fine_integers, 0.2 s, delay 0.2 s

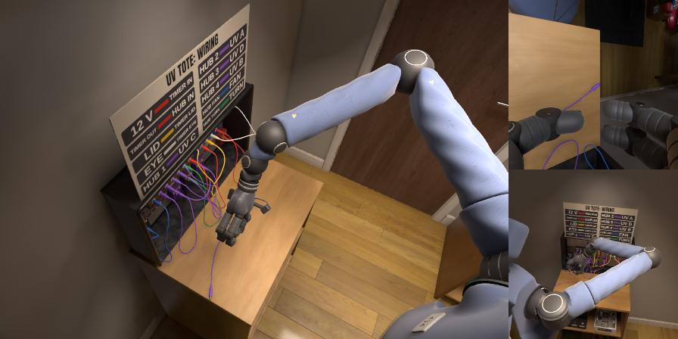R 645 39 188, -23 50 -84, -20 81 54, 19, tips 0 -22 159, 15 20 160, -15 20 160. Base. Camera 311 341 1132, 41 -45 -79, -68 -73 7
64543,3926,18804,3895,-28363,-8222,1878,0,-2150,15889,1517,1979,16001,-1517,1978,16019,0,0,0

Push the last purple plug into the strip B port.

65230,9925,17264,-2523,-27867,-3649,1865,0,-2080,15808,1517,1982,15994,-1517,1983,16011,-4,-3,0
